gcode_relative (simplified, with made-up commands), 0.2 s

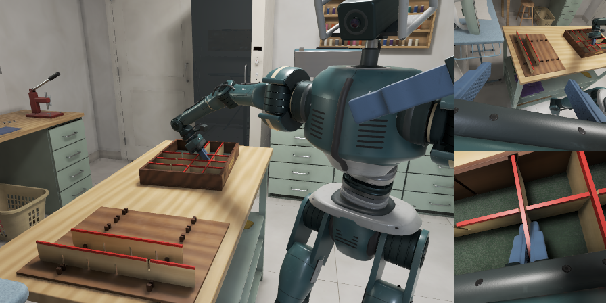R -84 -675 32, -33 51 -79, 84 54 -1, 3. L 504 205 472, 6 -89 -45, -100 -7 0, 110. Base. Camera 837 311 523, -69 -65 -31, -69 72 0

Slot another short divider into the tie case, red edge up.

T1 G91 G1 X0.0 Y0.0 Z0.0 A0.0 B0.0 C0.0 S13.4
